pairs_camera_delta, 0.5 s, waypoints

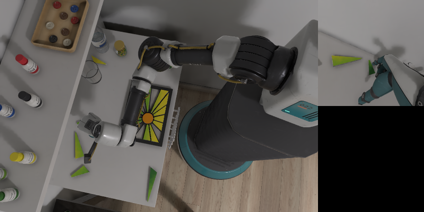R -266 101 983, 0 25 97, -87 -47 12, 68, tips 15 -10 124, 15 104 124, 6 43 74, -10 40 66, -21 39 60. Base. Camera 1038, -1 -25 -97

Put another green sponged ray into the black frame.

position x=-20 y=-15 z=+15 rotation rx=-1.5 ry=+2.8 rz=+21.7 grip=-34 thumb thumb_x=+0 thumb_y=+23 thumb_z=-13 index index_x=+1 index_y=-27 index_z=-16 middle middle_x=+0 middle_y=+0 middle_z=+0 little little_x=+0 little_y=+0 little_z=+0 | base forward=+0 left=+0 turn_left=+0.0
